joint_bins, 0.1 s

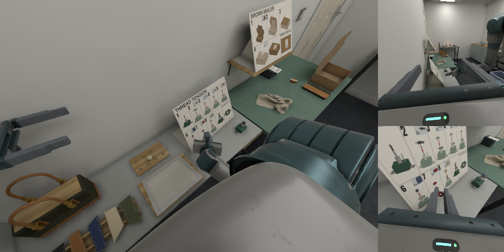R joints -23 15 -8 128 -38 -76 -116, 405 -416 126, 56 -60 -58, -73 -68 0, 16. L joints 35 29 -19 105 -62 76 -46, 539 65 491, -15 -99 -7, -98 14 12, 128. Torso joints 915. Camera 111 -47 832, 47 -38 -80, -63 -78 0

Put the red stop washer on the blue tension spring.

130 130 137 125 132 123 130 1 128 128 128 128 128 128 128 255 128
